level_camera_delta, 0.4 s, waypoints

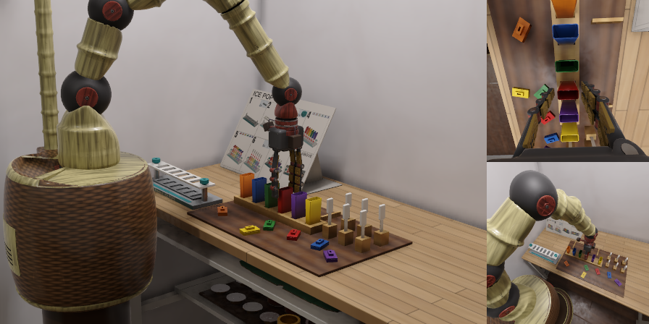R 118 669 2056, 0 100 0, 78 0 62, 61. Base. Camera 767, 0 28 96, 100 0 0

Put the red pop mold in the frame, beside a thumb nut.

R500508500500500500500 B500500500
